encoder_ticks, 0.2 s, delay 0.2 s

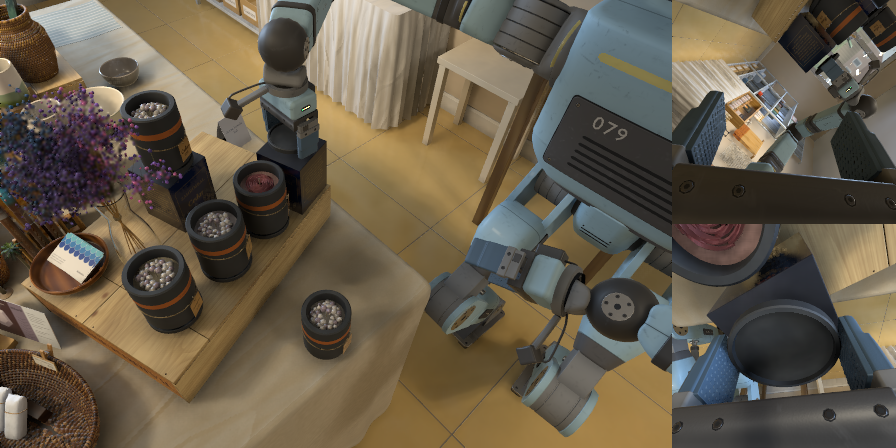R joints 119 78 -115 116 -83 90 37, 479 -466 998, 0 0 -100, 0 -100 0, 86. L joints 92 31 -105 126 36 -14 -7, 422 -62 980, 10 -92 -37, 56 -26 79, 94. Torso joints 208. Camera 841 47 1515, -43 -46 -78, -75 67 2
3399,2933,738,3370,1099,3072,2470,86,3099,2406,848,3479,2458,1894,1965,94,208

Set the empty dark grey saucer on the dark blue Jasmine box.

3384,2935,733,3371,1087,3056,2470,70,3099,2406,848,3478,2458,1894,1965,94,208
